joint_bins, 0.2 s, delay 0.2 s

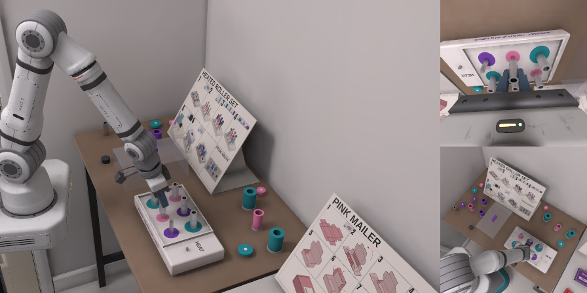R joints 19 12 135 25 22 -56, 455 -99 113, 26 7 -96, -26 97 0, 19. Torso joints 524. Base. Camera 349 -1252 1085, 19 81 -56, 98 -19 5

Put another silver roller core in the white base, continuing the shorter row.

128 132 128 134 124 122 0 128 128 128 128
